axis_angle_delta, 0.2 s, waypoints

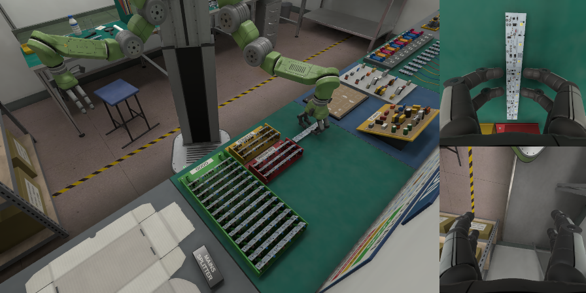R 278 -474 153, 0 0 -100, 67 74 0, 126, tips 18 -74 147, 18 74 147, -18 74 147, -18 -74 147. L 400 540 5, 0 0 -100, 83 56 0, 28, tips 19 22 130, 18 -22 130, -18 -22 130, -18 21 130. Base. Camera 1126 112 736, -67 1 -74, 6 100 -4

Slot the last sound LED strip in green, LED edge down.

right position: 0.0 0.0 0.0; rotation: 0.58 -0.82 -0.01 0.1
left position: 0.0 -0.1 -0.5; rotation: 0.78 -0.61 -0.09 0.2; gripper: 2.8; thumb: 0.0 0.0 0.0; index: 0.0 0.0 0.0; middle: 0.0 0.0 0.0; ring: 0.0 0.0 0.0
base: 0.0 0.0 0.0
